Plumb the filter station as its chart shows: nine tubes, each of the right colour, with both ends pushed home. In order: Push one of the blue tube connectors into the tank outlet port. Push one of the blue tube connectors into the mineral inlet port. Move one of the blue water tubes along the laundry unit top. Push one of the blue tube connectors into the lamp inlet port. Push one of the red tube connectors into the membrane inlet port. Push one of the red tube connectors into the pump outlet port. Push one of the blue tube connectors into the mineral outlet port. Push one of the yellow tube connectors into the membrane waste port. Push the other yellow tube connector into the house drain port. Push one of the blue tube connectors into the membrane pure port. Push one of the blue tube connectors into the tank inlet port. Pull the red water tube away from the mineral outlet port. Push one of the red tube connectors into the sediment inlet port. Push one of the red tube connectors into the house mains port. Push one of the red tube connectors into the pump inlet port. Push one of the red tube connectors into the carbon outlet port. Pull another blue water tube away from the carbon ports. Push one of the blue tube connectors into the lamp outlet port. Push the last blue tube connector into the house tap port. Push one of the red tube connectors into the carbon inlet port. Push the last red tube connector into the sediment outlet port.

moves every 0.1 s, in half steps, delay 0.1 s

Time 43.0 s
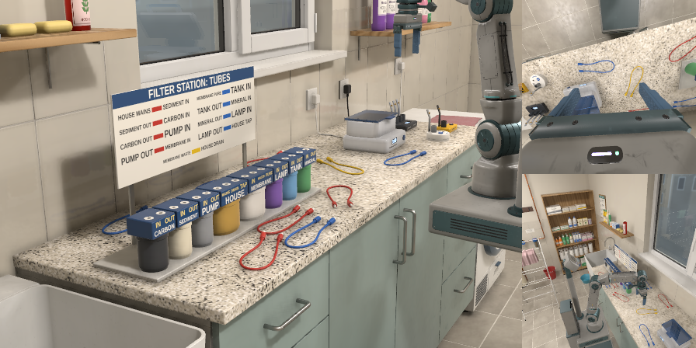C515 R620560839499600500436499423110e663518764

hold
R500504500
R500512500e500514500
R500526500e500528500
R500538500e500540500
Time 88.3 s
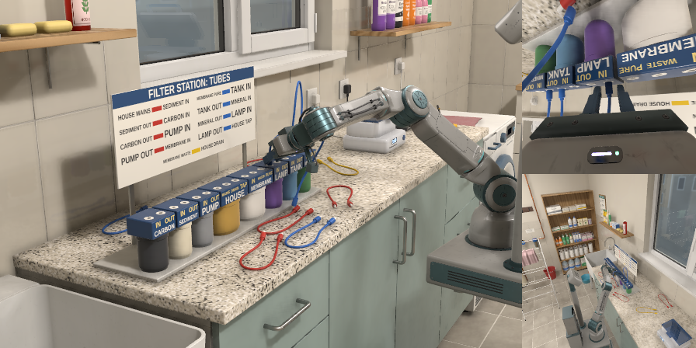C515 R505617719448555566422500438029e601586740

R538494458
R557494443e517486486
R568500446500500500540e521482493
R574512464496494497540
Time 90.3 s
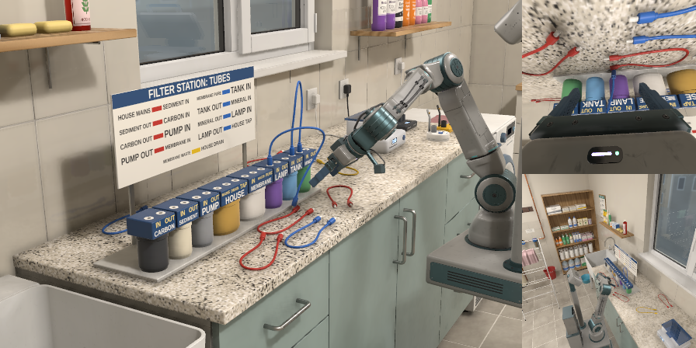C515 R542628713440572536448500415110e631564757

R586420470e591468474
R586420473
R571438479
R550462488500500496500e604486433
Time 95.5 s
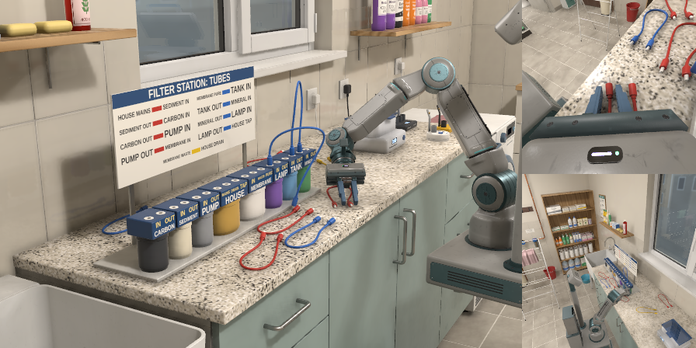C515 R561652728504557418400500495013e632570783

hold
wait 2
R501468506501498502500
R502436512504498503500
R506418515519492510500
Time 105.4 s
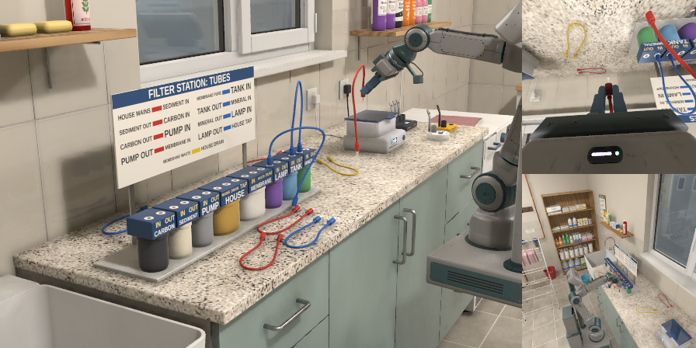C515 R577581779439571537448499415012e689561721

hold
hold
hold
hold
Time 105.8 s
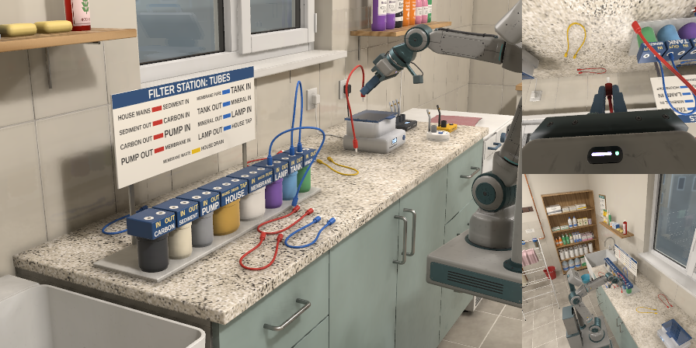C515 R577581779439571537448499415012e689561721

hold
hold
hold
hold
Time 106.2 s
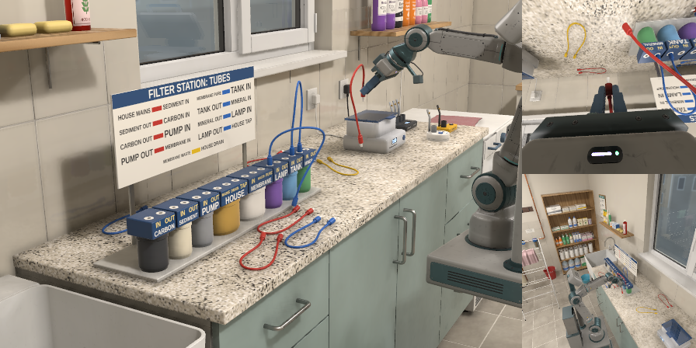C515 R577581779439571537448499415012e689561721

hold
hold
hold
hold
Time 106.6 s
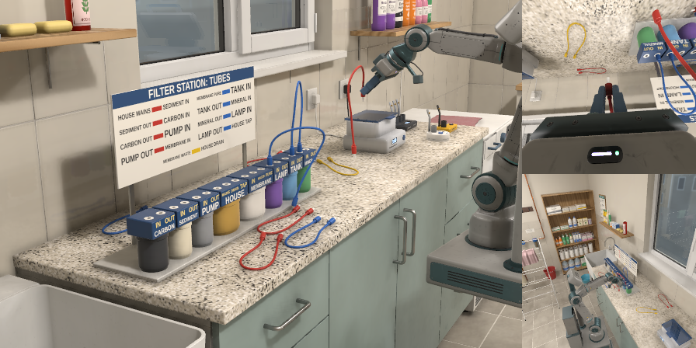C515 R577581779439571537448499415012e689561721

hold
hold
hold
hold
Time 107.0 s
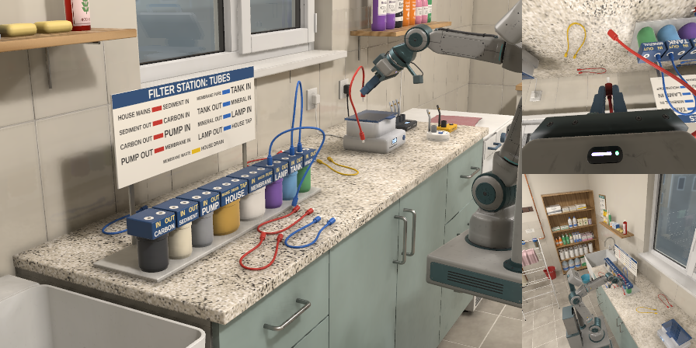C515 R577581779439571537448499415012e689561721

hold
hold
hold
hold
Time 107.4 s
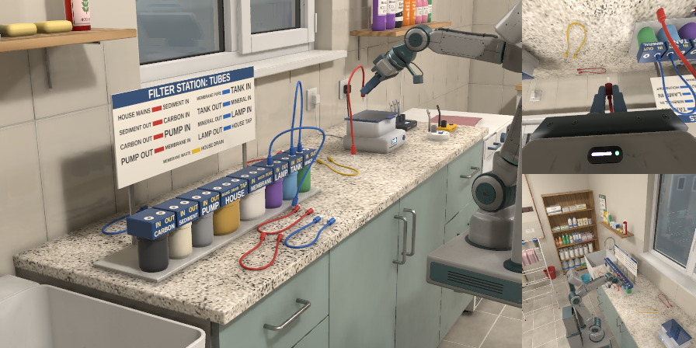C515 R577581779439571537448499415012e689561721

hold
hold
hold
hold
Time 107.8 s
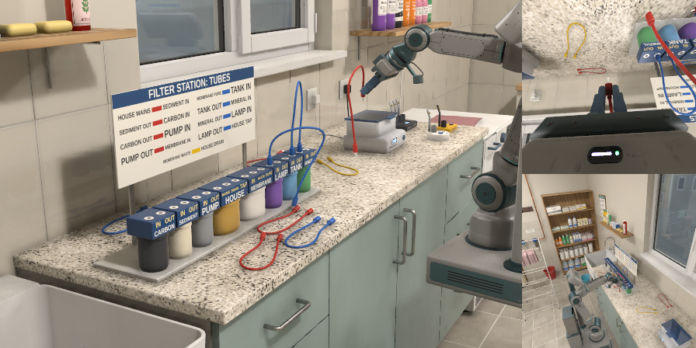C515 R577581779439571537448499415012e689561721

hold
hold
hold
hold
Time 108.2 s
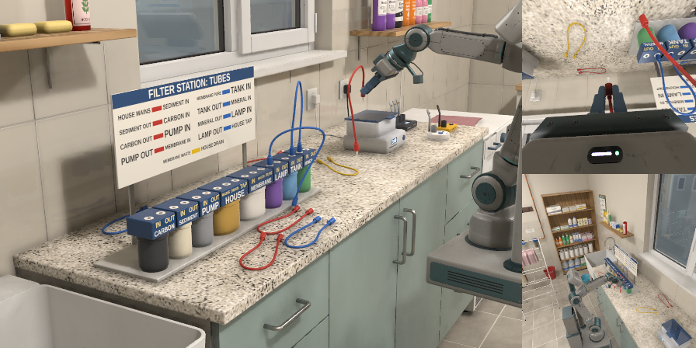C515 R577581779439571537448499415012e689561721

hold
hold
hold
hold
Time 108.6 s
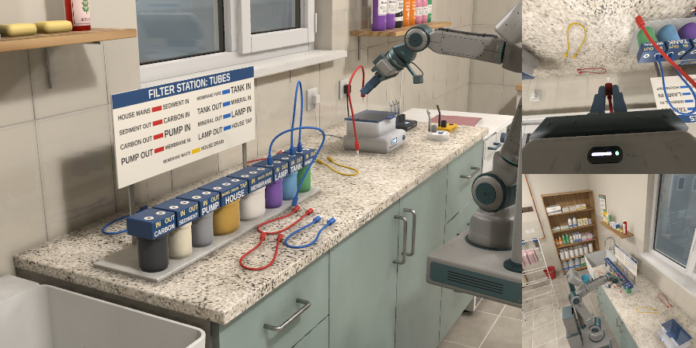C515 R577581779439571537448499415012e689561721

hold
hold
hold
hold
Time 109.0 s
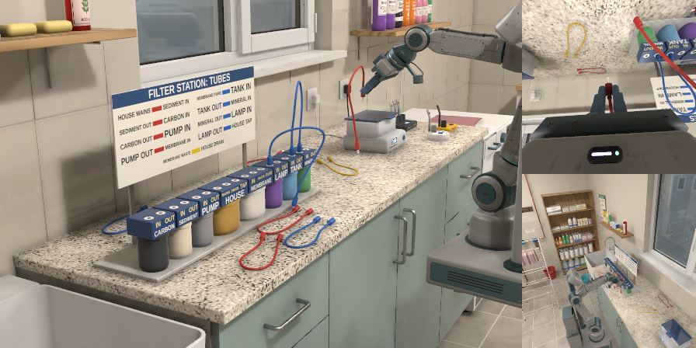C515 R577581779439571537448499415012e689561721

hold
hold
hold
hold
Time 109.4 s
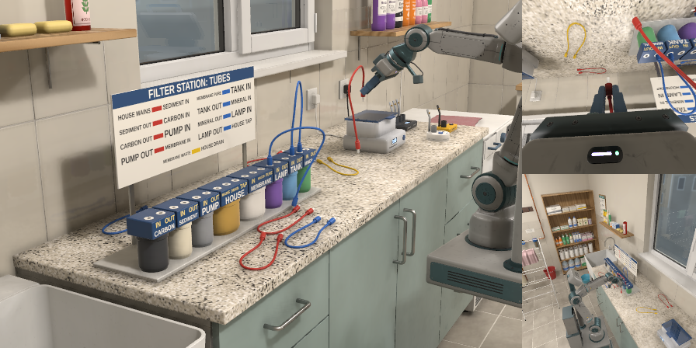C515 R577581779439571537448499415012e689561721

hold
hold
hold
hold
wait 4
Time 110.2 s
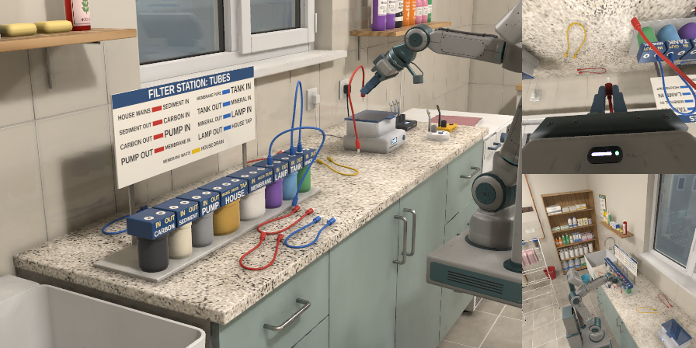C515 R577581779439571537448499415012e689561721

hold
hold
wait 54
B498500503
B490500511
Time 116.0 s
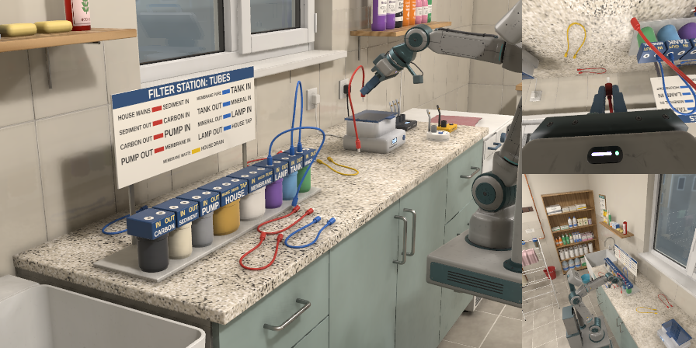C515 R577581779439571537448499415012e689561721

B479500524
B468499537
R503498496 B458498549
B449497558
